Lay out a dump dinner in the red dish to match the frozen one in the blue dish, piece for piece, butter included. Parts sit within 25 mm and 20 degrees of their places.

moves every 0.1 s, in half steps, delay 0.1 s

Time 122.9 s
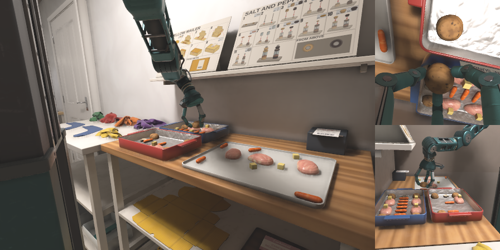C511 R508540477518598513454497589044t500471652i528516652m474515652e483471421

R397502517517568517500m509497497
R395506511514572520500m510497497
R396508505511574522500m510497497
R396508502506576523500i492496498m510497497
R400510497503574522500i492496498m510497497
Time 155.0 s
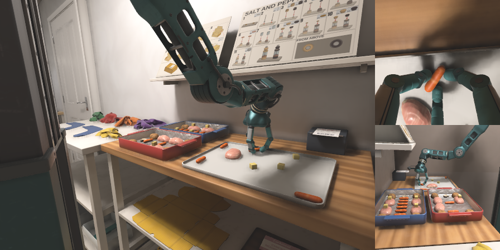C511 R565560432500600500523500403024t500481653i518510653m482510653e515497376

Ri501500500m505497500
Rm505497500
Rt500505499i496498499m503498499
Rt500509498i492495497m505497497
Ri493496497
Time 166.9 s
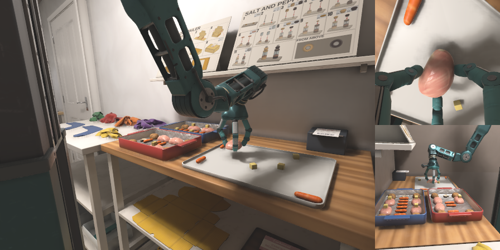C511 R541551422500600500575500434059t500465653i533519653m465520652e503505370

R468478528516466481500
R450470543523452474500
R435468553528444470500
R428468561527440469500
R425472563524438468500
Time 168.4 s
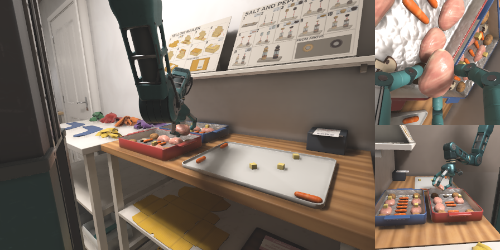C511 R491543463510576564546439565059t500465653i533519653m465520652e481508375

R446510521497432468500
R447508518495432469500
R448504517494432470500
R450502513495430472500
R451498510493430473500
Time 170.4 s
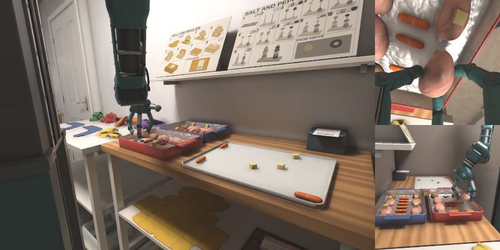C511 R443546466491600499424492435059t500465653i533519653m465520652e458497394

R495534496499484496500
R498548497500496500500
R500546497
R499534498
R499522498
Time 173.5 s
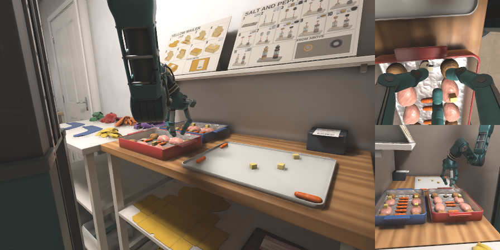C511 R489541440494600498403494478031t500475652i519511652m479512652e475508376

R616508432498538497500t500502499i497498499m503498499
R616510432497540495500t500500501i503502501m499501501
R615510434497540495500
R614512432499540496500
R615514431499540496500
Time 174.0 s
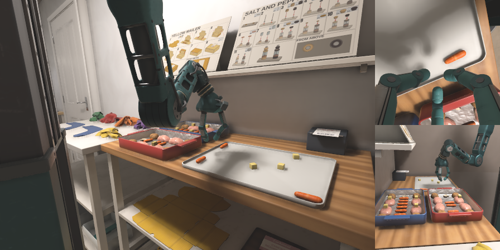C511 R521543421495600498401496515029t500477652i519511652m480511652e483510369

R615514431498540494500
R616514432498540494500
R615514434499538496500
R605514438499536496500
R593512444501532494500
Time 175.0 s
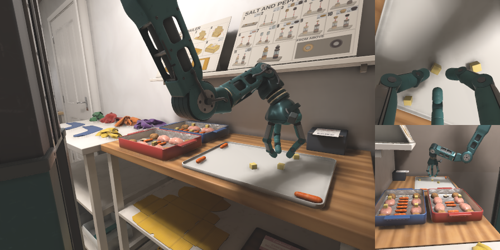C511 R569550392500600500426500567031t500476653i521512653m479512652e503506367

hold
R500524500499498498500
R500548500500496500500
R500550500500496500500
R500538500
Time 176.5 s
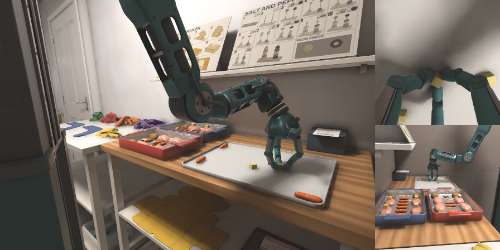C511 R569560392501600500424500565019t500484653i516509653m483510653e501506366

Rt500505497i494497496m506496496
hold
Rt500504498
Ri495497498
R500496500m505497498
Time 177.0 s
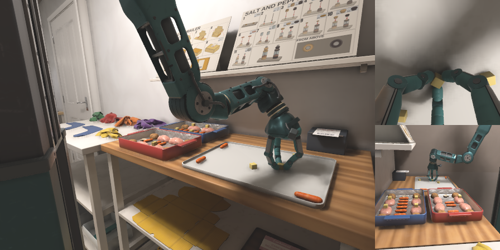C511 R569560392500600500424500565017t500485652i515509652m485509652e501506366

R500488500
R500476500
R500468500
R501460502
R501460502
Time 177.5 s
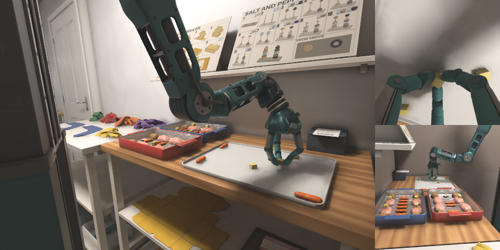C511 R569555392500600500424500565017t500485652i515509652m484509652e502506366

R500474500
hold
hold
hold
R477494523498486501500
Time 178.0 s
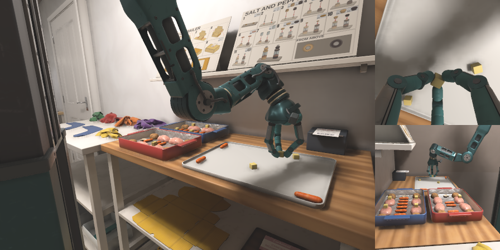C511 R569550392500600500424500565017t500485652i515509652m484509652e502506367

R454488550497470502500
R430484571497460502500
R415484584497454502500
R410484591498452504500
R411484592498454504500
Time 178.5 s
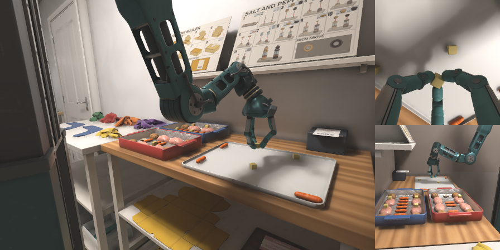C511 R553546408499600497407501538017t500485652i515509652m484509652e496507369

R411486590500456503500
R410486591502456503500
R410486591502456503500
R410488591502456503500
R407490590502456503500
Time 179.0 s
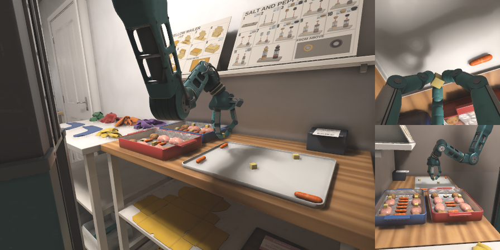C511 R526542435499600496400499492017t500485652i515509652m484509652e487506378

R409492589502456503500
R409494589504456502500
R409500589504456502500
R407506587503456500500
R409512586504454499500
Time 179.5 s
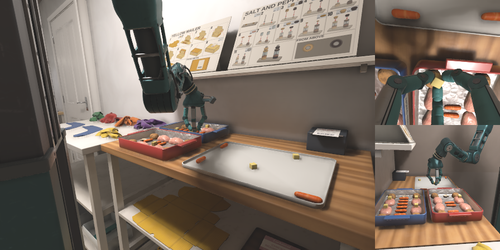C511 R504541457499600497410498456017t500485652i515509652m484509652e481503387

R416516579506456501500
R429518565504460502500
R454524542503472500500
R477528523503484500500
R494532509503492500500
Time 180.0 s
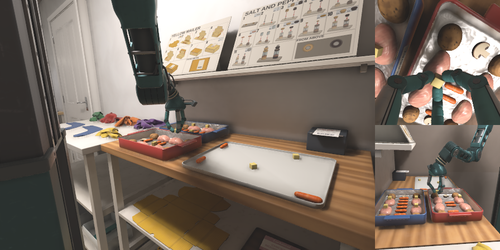C511 R485547474500600499430499428017t500485652i515509652m484509652e474497397

R498530501
R500524497
R502516499t500502499i496498498m504498498
R501508502t500501500i499499500m502499500
Rt500499500i501500500m499500500
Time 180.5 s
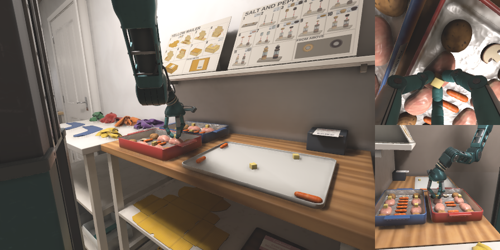C511 R485553475500600500432500427017t500484652i515509652m484509652e474498396

Rt500499500i501501500m499501500
Rt500498500i502501500m498501500
Rt500497500i502501500m498501500
Ri502501500m498501500
Rt500497500
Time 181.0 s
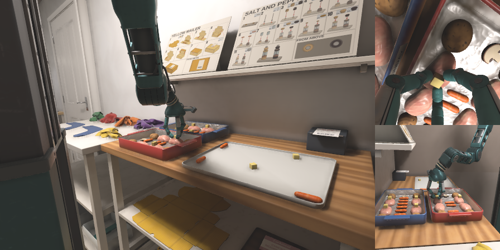C511 R485553475500600500432500427023t500481652i517510652m482510653e474498396

Ri501501500
Rt500498500
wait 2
R500474500
R503448498500504500500t500497500i503502500m498501500
R516450491501520502500t500494500i505503500m495503500
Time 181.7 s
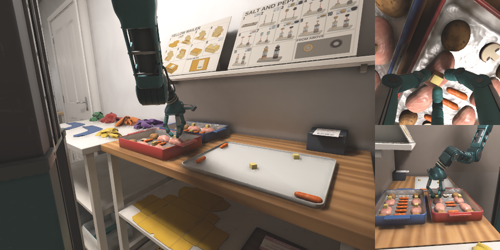C511 R485549475500600500432500427027t500478652i519511652m481511653e474498396

R532468480500538503500
R554478469498552501500
R573482461498562501500
R582488457498568501500
R586494456497570500500
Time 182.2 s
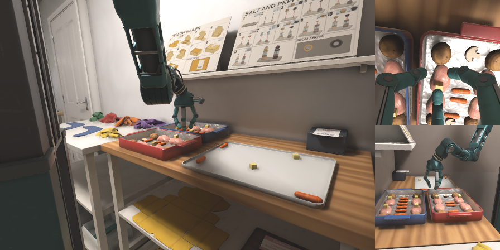C511 R498541468498600501407499463038t500472652i523514653m476514653e477498396

R588498458497570500500
R588504458497570500500
R587512460497568500500
R585518464497566500500
R577526470499562498500
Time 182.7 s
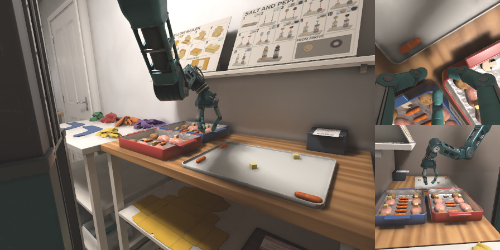C511 R521543456498600500404498527038t500472652i524514653m476514653e487495398

R565530478498554497500
R547528487498540497500
R531522492500528497500
R517512496500514497500
hold
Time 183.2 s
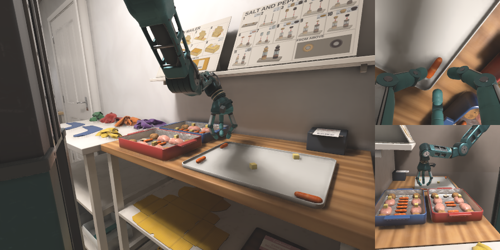C511 R536550452500600500422500563038t500472652i524514653m476514653e497490402

R498500501500500500500
R498500501
hold
R500502500
R500516500503504498500
R500530500506508498500
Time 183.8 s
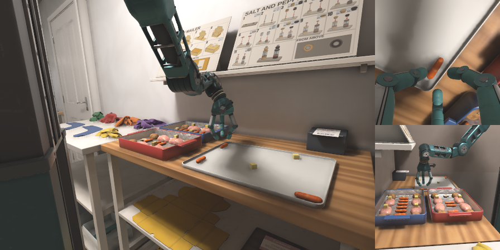C511 R536551452501600501423500564038t500472652i524514653m476514653e497490402

R500530503502506499500
R501524502497502502500
R503516498497500502500
R507510493
R510508490
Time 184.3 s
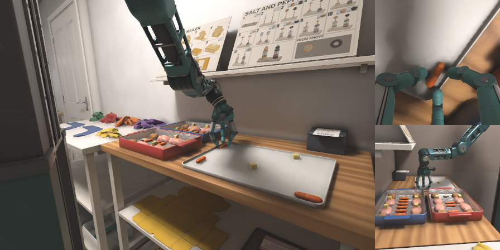C511 R536557452500600500425500566038t500472652i524514653m476514653e498488403

R510512490
R509514491
R508512494
R505508497
hold
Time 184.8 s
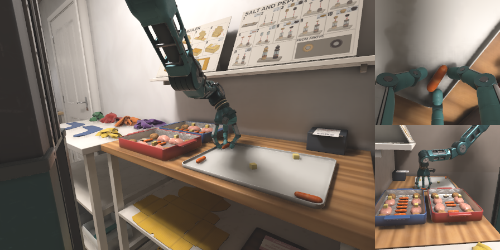C511 R538560450500600500425500566038t500472652i524514652m476514653e499489402

Rt500503500i497499500m503499500
Rt500505500i496498500m504497500
Rt500505500i496498500
Rt500505500i496498500m504497500
Rt500505500i496498500m504497500
Rt500505500i496498500m504497500
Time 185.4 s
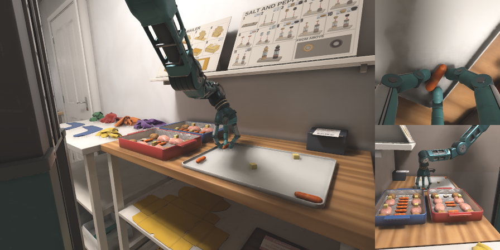C511 R538560450500600500425500566027t500479652i519511652m481511652e499489402

Rt500505500i496498500m504497500
Rt500499500i495497500m505497500
Rt500499499m501500499
Ri497498499m500500499
Rt500507498i497498498m504497498
Rt500511497i495497497m508495497
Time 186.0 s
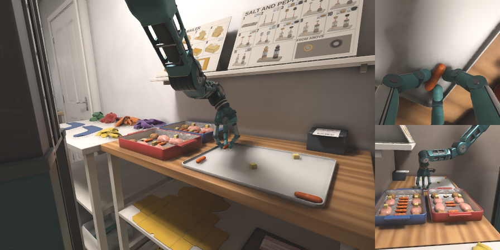C511 R538560450500600500425500566021t500479653i515508653m484509652e499489402

Rt500509497
Ri495497497
Rm506496497
Ri496497498m505496497
hold
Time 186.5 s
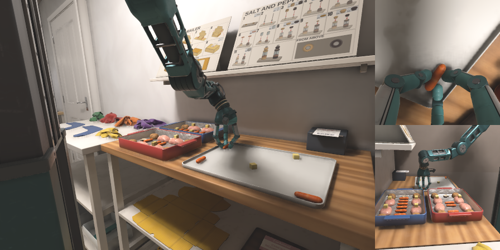C511 R538560450500600500425500566018t500480653i514508652m486508652e499489402

hold
Rt500508497i496496498m505496497
R500498500i497496498m505495497
R500490500502500499500i497496498m505495497
R500478500503500498500i497496498m504495497
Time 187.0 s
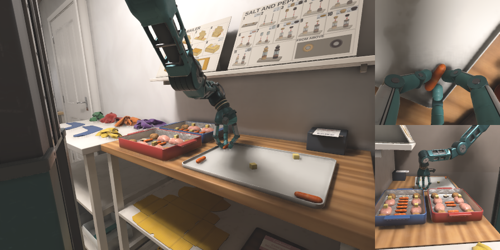C511 R538560450500600500425500566018t500480653i514508652m486508652e499489402

R498468501506500498500i497496498m504495497
R499460498508500497500i497496498m504495498
R499460498507500495500i497496498m504495498
R500474500i498496499m504495498
R500492500502500499500i498496499m504495498
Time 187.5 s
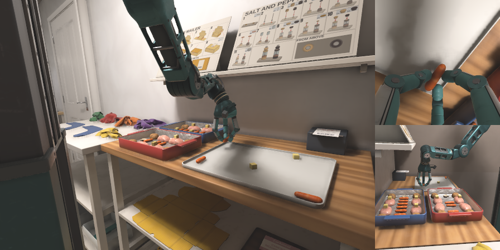C511 R538551450503600505425499566018t500480653i514508652m486508652e497493398

Ri498495499m504495498
Ri498495498m504495497
R500496503503502500500i498495498m504494497
R493486517513512501500i498495498m503494497
R484474536524526503500i498495499m503494498
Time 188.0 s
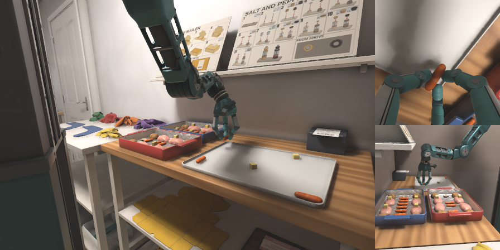C511 R538550450504600507425498567018t500480653i514508652m486508652e497493397

R473464558535540505500i498495499m503494498
R464460574542550507500i498495499m503494498
R456466580541556510500i498495498m503494498
R449476577538556512500i498495498m503494498
R445486568532558514500i498495498m503494498
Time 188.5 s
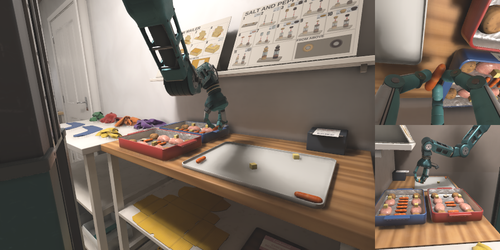C511 R530541467507593536456471585018t500480653i514508652m486508652e495492400

R443494558528558515500i498495498m503494497
R442498546522558517500i498495498m503494497
R439500535517560520500i498495499m503494498
R436498528513562522500i498495498m503494498
R433500520509562523500i498495498m503494498
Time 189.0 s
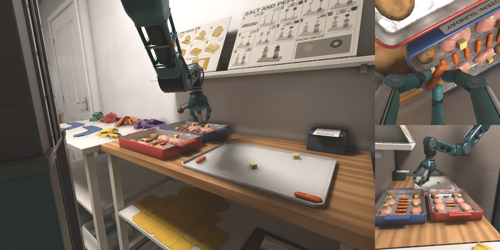C511 R515539482519585550510448585018t500480653i514508652m486508652e489489405

R432500514506562523500i498495498m503494498
R430500508505564524500i499495499m503494498
R429502504503564525500i499495499m503494498
R428504499501564526500i498495499m503494498
R426506496501568526500i498495498m503494498
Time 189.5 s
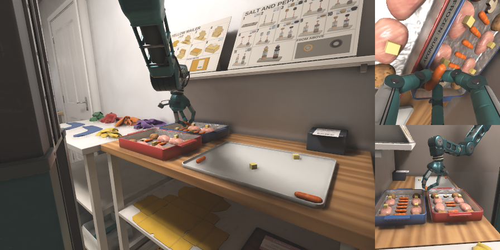C511 R496539485528587540565452559018t500480653i514508652m486508652e483488408

R427508493498570526500i498495498m503494498
R427510490497568527500i498495498m503494498
R429510489497568527500i498495498m503494497
R432512487497568527500i498495498m503494497
R436512486497568527500i499495499m503494498
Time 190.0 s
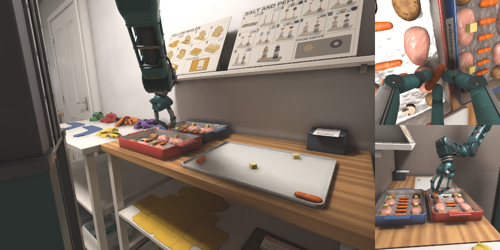C511 R476542483526594521596472506018t500480653i514508652m486508652e476489407

R441512486494568526500i499495499m503494498
R444512486494568526500i498495499m503494498
R453510489494564526500i498495498m503494498
R463512489493556525500i498495498m503494498
R475516493495542518500i498495498m503494498
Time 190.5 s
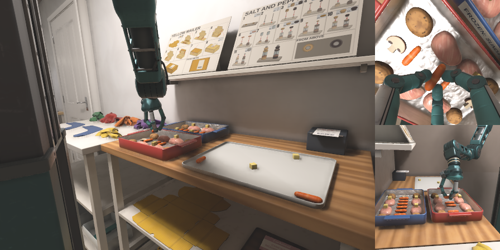C511 R459545479509599504585494447018t500480653i514508652m486508652e472493402

R485520496498528511500i499495499m503494498
R493536497499514506500i499495499m503494498
R499550498i498495498m503494497
R499546498i498495498m503494498
R500532500i498495498m503494498
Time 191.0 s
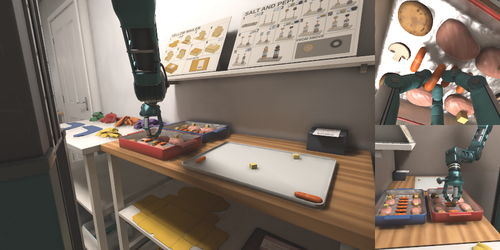C511 R455553478500600500570500429018t500480653i514508652m486508652e472495400

R500520500i499495499m503494498
R502512499t500507498i499496499m502496498
R502506499t500502499i500499499m501499499
Rt500499500i501500500m499500500
Rt500499500i501501500m499501500
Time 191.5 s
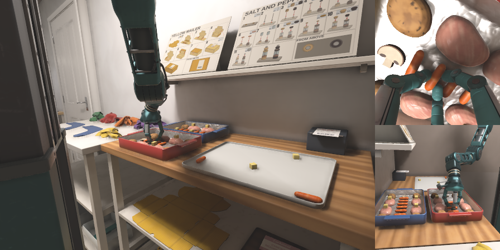C511 R455559478500600500571500429019t500480653i514508652m486508652e472495400

Rt500499499i502501500m498501500
R500500500t500498499i503502500m497501500
Rt500497499i503502500m497502500
hold
Rt500500501i502501500m498501500
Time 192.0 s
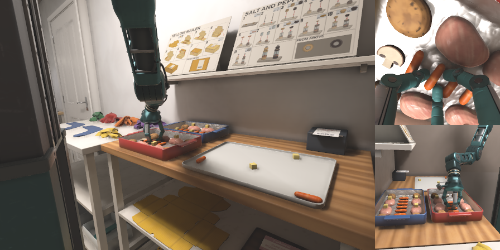C511 R455559478500600500571500429026t500476652i518510652m483510652e472495400

Rt500501500i502501500m498501500
hold
hold
hold
R500468500
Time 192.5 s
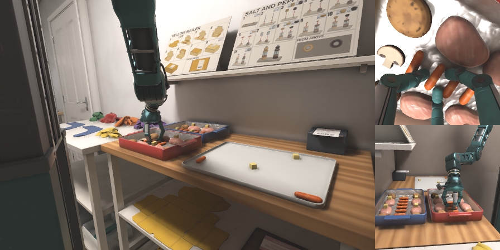C511 R455559478500600500571500429029t500476653i520511652m481511652e472495400

R500440500
R506438498499498498500
R517452493499492496500i501500500m499500500
R546464482501480484500
R579476469502468474500
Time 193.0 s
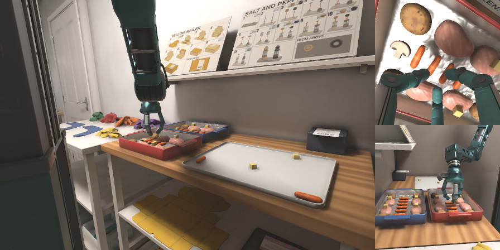C511 R457547478502600500573499431029t500476652i520511652m480511652e472495400

R606482459501460470500
R617484454499458471500
R619488450499458471500
R621492449502460472500
R621498446500460473500
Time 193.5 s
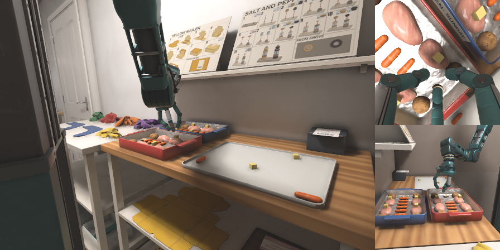C511 R488541466528596509590477463030t500476652i520512652m480512652e481501390

R619500443499458471500
R617504440499458471500
R616510435500458473500
R610516430499456474500
R603518427498454472500
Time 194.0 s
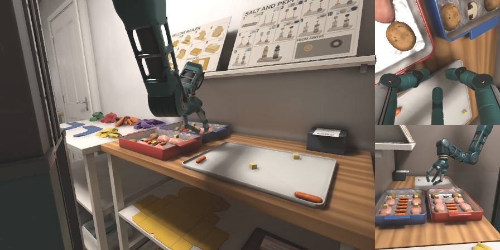C511 R517542452543587523590457495030t500476652i520512652m480512652e487506379

R595520426496456473500
R588520423493456473500
R578520420490456475500
R572516418487456478500
R566512414482456478500
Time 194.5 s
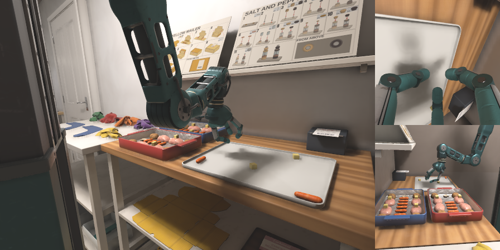C511 R543547431549578539572438532030t500476652i520512652m480512652e488510365

R563508412478456479500
R555506408475456481500
R550502404472456485500
R542502400469458490500
R535502394465458495500
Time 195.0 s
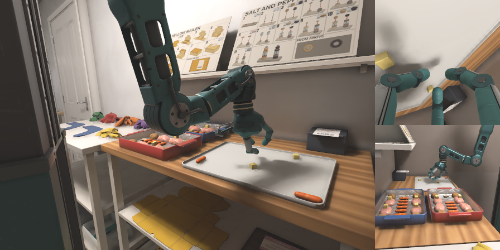C511 R558549407544578544540439569030t500476652i520512652m480512652e488511357

R528502390461458501500
R521500385460458506500
R513498380456460514500
R507496378456464521500
R501496384458468524500
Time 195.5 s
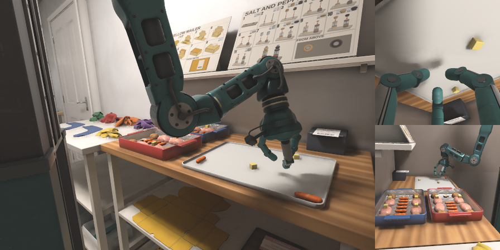C511 R564549372523594525506473596030t500476652i520512652m480512652e493510354

R498498396462474527500
R497500419469480522500
R496502442476486517500
R498502470487492509500
R500500490495498503500
